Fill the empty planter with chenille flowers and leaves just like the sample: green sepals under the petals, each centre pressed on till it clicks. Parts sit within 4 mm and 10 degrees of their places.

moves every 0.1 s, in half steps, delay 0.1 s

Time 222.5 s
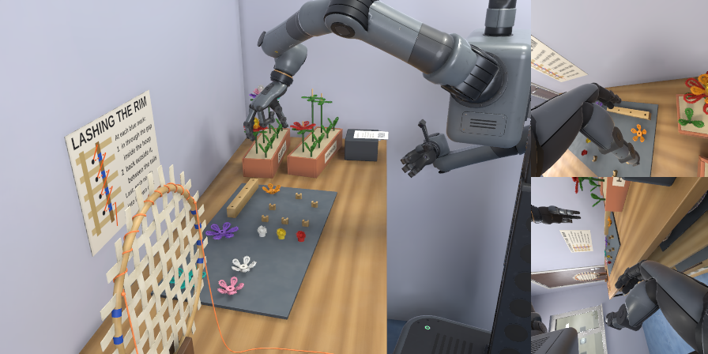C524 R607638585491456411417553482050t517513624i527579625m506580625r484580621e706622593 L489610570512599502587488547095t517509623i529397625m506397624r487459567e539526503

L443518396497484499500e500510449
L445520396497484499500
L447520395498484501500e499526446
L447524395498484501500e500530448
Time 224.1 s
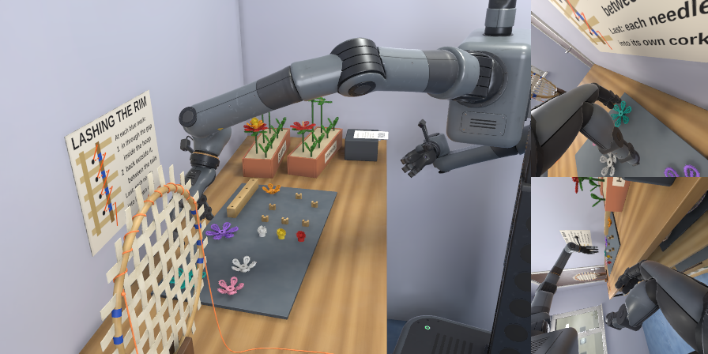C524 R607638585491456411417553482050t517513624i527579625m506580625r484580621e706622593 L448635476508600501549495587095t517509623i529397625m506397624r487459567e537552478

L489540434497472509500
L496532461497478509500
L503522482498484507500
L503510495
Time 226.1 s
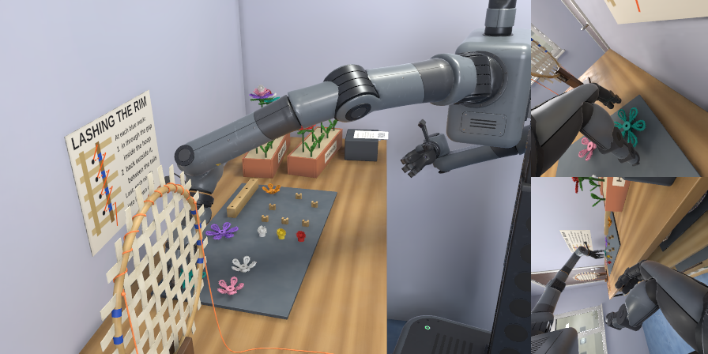C524 R607638585491456411417553482050t517513624i527579625m506580625r484580621e706622593 L446649463500600501530499595095t517509623i529397625m506397624r487459567e535563481

L500512500
L501506502
hold
hold
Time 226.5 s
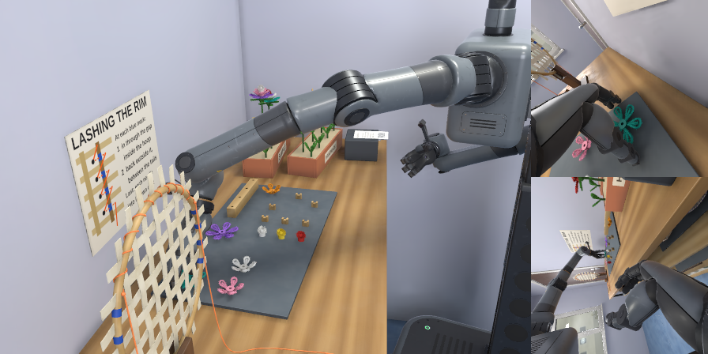C524 R607638585491456411417553482050t517513624i527579625m506580625r484580621e706622593 L446651463500600501530499595095t517509623i529397625m506397624r487459567e535564481

hold
Lt500492501i500505500m500506500
Li499511500m500512500
Li499511499m500512500
Lt500496499i500503499m500505500
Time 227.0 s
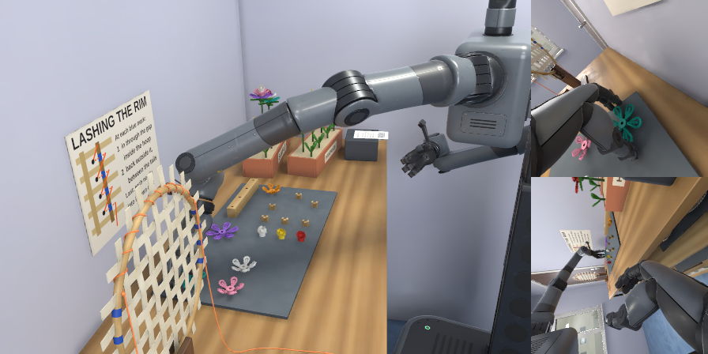C524 R607638585491456411417553482050t517513624i527579625m506580625r484580621e706622593 L446651463500600501530499595080t517502624i528406625m506405624r487459567e535564481

Lt499500500i500499500
Lt500495501i500500501m500501500r500500499
Lt500494501i500503501m500503500r500500497
Lt501493501i500504500m500504500
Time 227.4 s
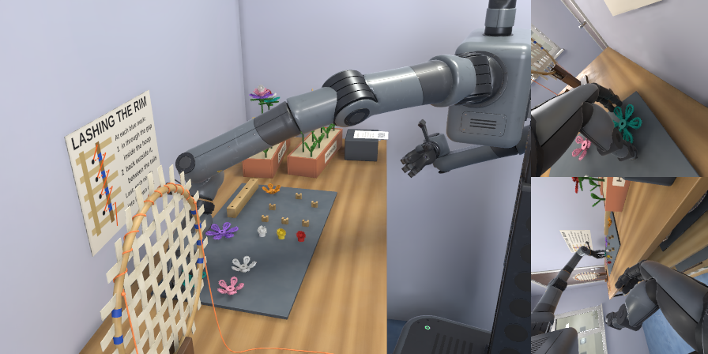C524 R607638585491456411417553482050t517513624i527579625m506580625r484580621e706622593 L446651463500600501530499595077t517501624i528407625m506407624r487459565e535564481

Lt500494501r500500497
Lr500500497
Lt500494501i500503501
Lr500500497
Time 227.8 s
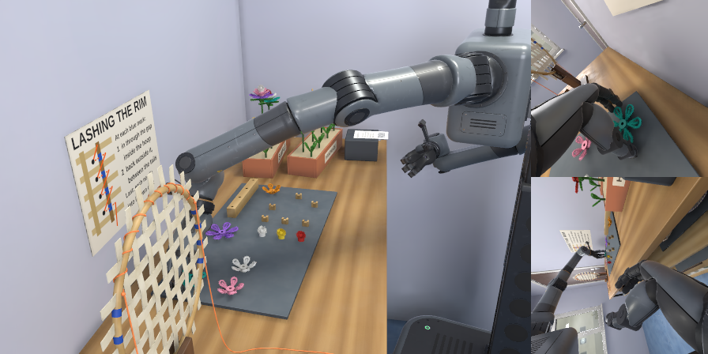C524 R607638585491456411417553482050t517513624i527579625m506580625r484580621e706622593 L446651463500600501530499595076t517500624i528408625m506408624r487459562e535564481

hold
L500494500
L500482500r500499498
L500468500500502500500
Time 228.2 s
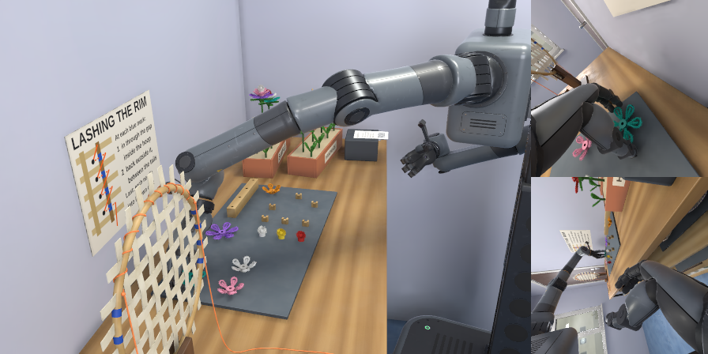C524 R606638585491456411417553482050t517513624i527579625m506580625r484580621e706622593 L446650463500600501530499595075t517500624i528408625m506408624r487459559e535563481

L498454501500504500500
L495442510499512498500
L488432527499524496500
L485424551498534494500e508450498
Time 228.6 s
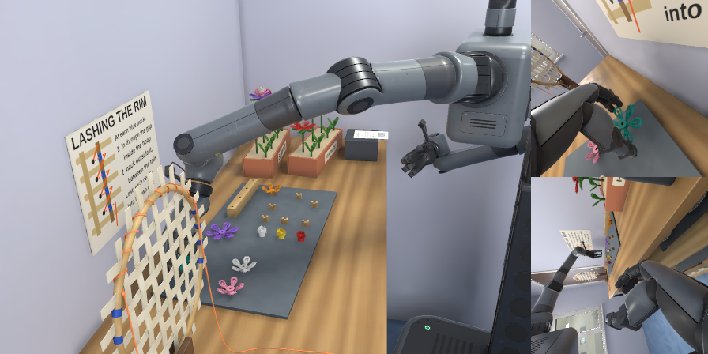C524 R607638585491456411417553482050t517513624i527579625m506580625r484580621e706622593 L445637466501600500540499592075t517500624i528408625m506409624r487458558e537555478

L490418573498536494500e511444501
L500418586499534496500
L509424594501532496500
L516430596501530496500
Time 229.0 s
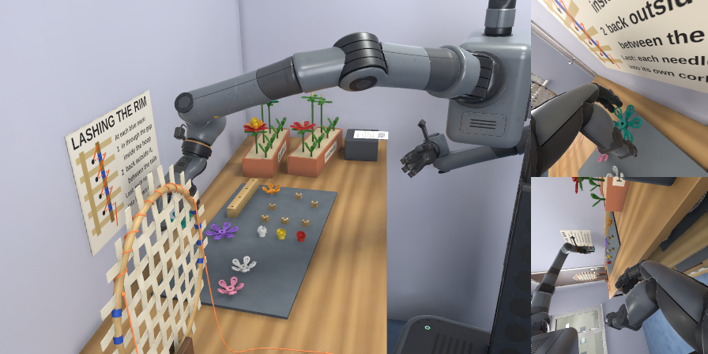C524 R606638585491456411417553482050t517513624i527579625m506580625r484580621e706622593 L444622481504600498560499580075t517500624i528408625m506409624r487458558e539546478

L520438601501528496500
L522442602501526496500
L528446605501526496500
L532450605501526497500
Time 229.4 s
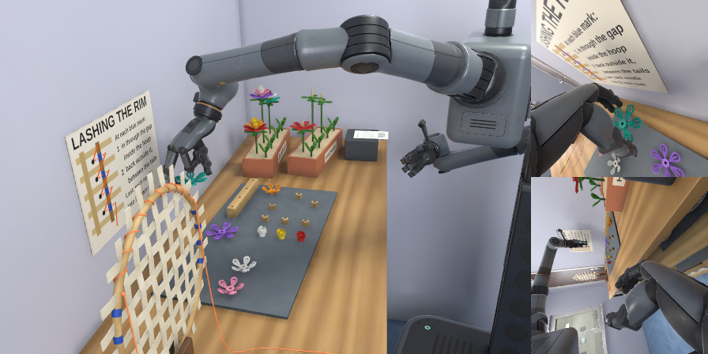C524 R606638585491456411417553482050t517513624i527579625m506580625r484580621e706622593 L450607506506600497577497563075t517500624i528408625m506409624r487458558e541536479

L534452607501524497500e502472520
L538454605501524497500e500470527
L539458607501524497500
L541462607501522497500
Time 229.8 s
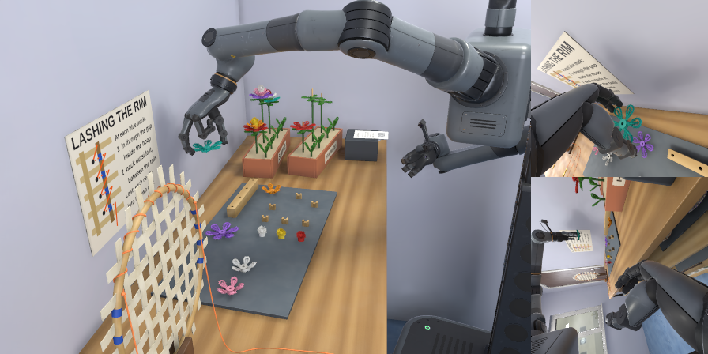C524 R607638585491456411417553482050t517513624i527579625m506580625r484580621e706622593 L458596530507600496588496548075t517500624i528408625m506409624r487458558e542530484

L543464608503522497500
L545464607503524497500
L547468607501524497500
L549470606501522497500
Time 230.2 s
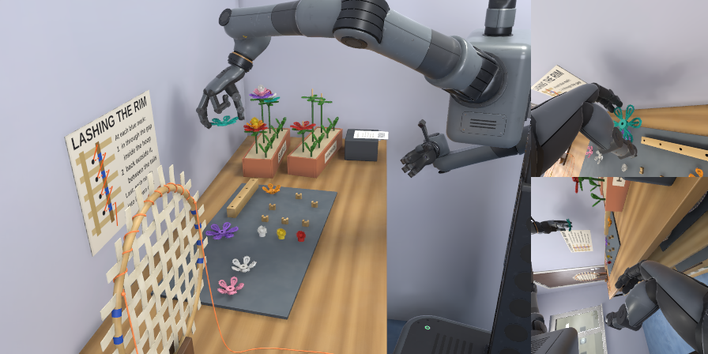C524 R607638585491456411417553482050t517513624i527579625m506580625r484580621e706622593 L466589550508600496594494533075t517500624i528408625m506409624r487458558e541528489

L551474605501522497500e499482549
L553476607502522499500e501482550
L553478607502524499500t501495500i500503500m500503500r500499500e502486552
L543484581502518499500
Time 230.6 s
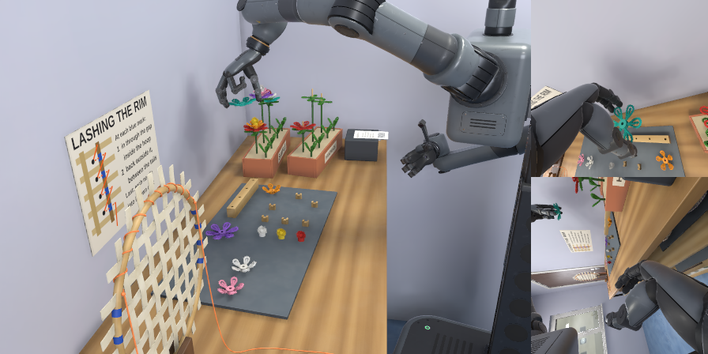C524 R607638585491456411417553482050t517513624i527579625m506580625r484580621e706622593 L478584574508600496598493517075t517500624i528408625m506409624r487458558e540524500

L521492538502508499500
hold
hold
hold
